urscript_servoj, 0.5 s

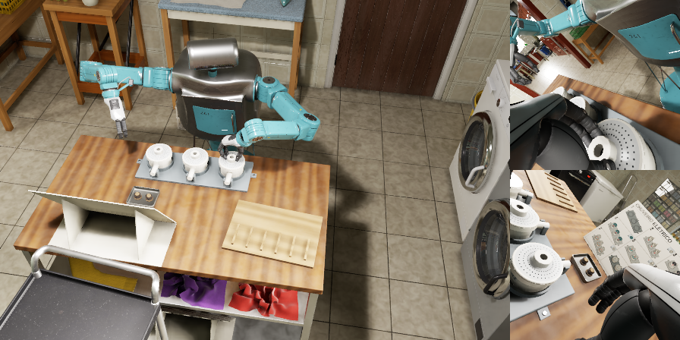R joints 146 75 -89 118 101 -80 21, 508 -300 151, 0 0 -100, 90 43 0, 46, tips 15 16 124, 21 77 125, 4 77 125. L joints 113 42 -68 92 123 -91 -52, 528 146 93, 1 -1 -100, 33 94 -1, 28, tips 16 -26 124, 21 -69 125, 4 -69 124. Torso joints 85. Base. Camera 1863 406 1418, -69 -9 -72, -15 99 2
servoj([2.5463, 1.3166, -1.5618, 2.0579, 1.7706, -1.4030, 0.3642]) # right
rq_move(132) # right
set_thumb([0.015, 0.016, 0.124]) # right
set_index([0.021, 0.077, 0.125]) # right
set_middle([0.004, 0.077, 0.125]) # right
servoj([1.9782, 0.7299, -1.1863, 1.6062, 2.1501, -1.5845, -0.9033]) # left
rq_move(180) # left
set_thumb([0.016, -0.026, 0.124]) # left
set_index([0.021, -0.069, 0.125]) # left
set_middle([0.004, -0.069, 0.124]) # left
set_torso([0.085])
set_base([0.000, 0.000, 0.0000])

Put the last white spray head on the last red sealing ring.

rq_move(133) # right
set_index([0.021, 0.078, 0.125]) # right
set_middle([0.004, 0.078, 0.125]) # right
servoj([1.9751, 0.7228, -1.1874, 1.5986, 2.1514, -1.5948, -0.9203]) # left
rq_move(148) # left
set_thumb([0.016, -0.017, 0.124]) # left
set_index([0.022, -0.077, 0.125]) # left
set_middle([0.003, -0.077, 0.125]) # left
set_base([0.000, 0.000, -0.0001])
